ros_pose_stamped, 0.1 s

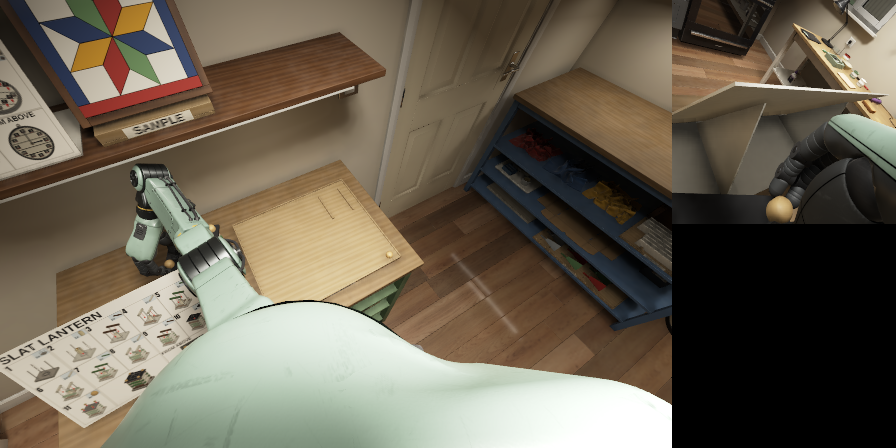R 598 324 188, 0 1 -100, -74 67 0, 24, tips 20 35 149, 31 78 150, 8 78 150, -13 48 79. Base. Camera 97 -23 936, 52 -18 -83, -33 -95 0
pose: {position: {x: 0.5976, y: 0.3241, z: 0.1879}, orientation: {x: -0.407, y: 0.913, z: 0.002, w: 0.003}}
gripper: {position: 0.0241}
thumb: {thumb_x: 0.0199, thumb_y: 0.0351, thumb_z: 0.1485}
index: {index_x: 0.0307, index_y: 0.0781, index_z: 0.1501}
middle: {middle_x: 0.0081, middle_y: 0.0784, middle_z: 0.1503}
ring: {ring_x: -0.0134, ring_y: 0.0483, ring_z: 0.0794}
base: {forward: 0.0000, left: 0.0000, turn_left: 0.000}

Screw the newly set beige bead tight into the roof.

pose: {position: {x: 0.5982, y: 0.3238, z: 0.1886}, orientation: {x: -0.472, y: 0.882, z: -0.002, w: 0.000}}
gripper: {position: 0.0252}
thumb: {thumb_x: 0.0193, thumb_y: 0.0341, thumb_z: 0.1487}
middle: {middle_x: 0.0081, middle_y: 0.0785, middle_z: 0.1502}
ring: {ring_x: -0.0134, ring_y: 0.0483, ring_z: 0.0795}
